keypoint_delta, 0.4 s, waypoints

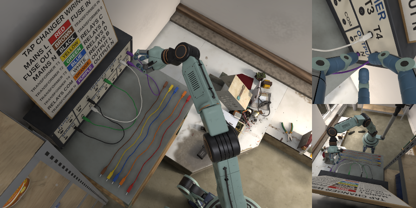R 3 1064 646, -69 67 27, -1 -38 92, 21, tips 0 -19 146, 14 8 145, -17 9 146. Base. Camera 1246, 7 92 39, 100 -7 0

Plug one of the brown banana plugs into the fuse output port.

R468514399511505426475502426t500498501i503502502m500500500 B500500500
